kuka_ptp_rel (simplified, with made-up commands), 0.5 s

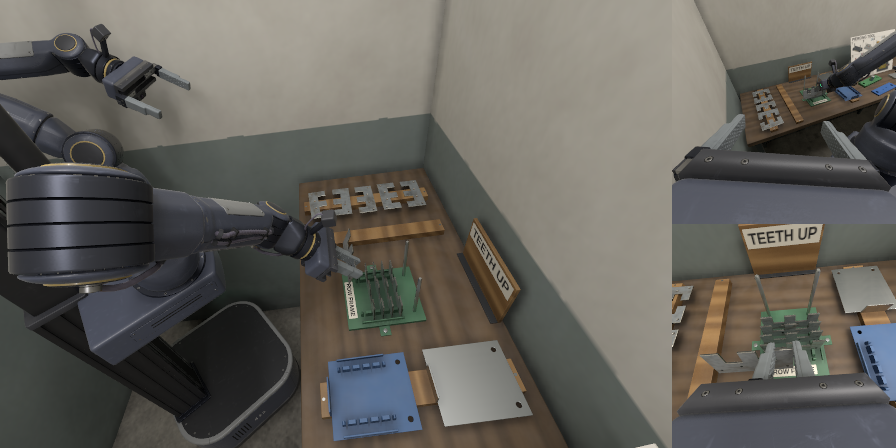R joints 94 32 64 139 37 -47 115, 363 -441 964, 57 -42 -71, -59 -81 0, 24. L joints -14 -39 7 140 39 37 109, 263 61 1241, 53 -74 -42, -84 -52 -14, 110. Torso joints 582. Base. Camera 95 -754 1508, 42 57 -70, 75 -66 -8

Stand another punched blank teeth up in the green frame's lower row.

R: PTP_REL {A1 13.05, A2 21.42, A3 -9.37, A4 -0.85, A5 -44.02, A6 -11.08, A7 4.65}
R: GRIP(0.0)
L: PTP_REL {A1 -0.03, A2 0.02, A3 -0.07, A4 0.04, A5 0.01, A6 -0.03, A7 -0.07}
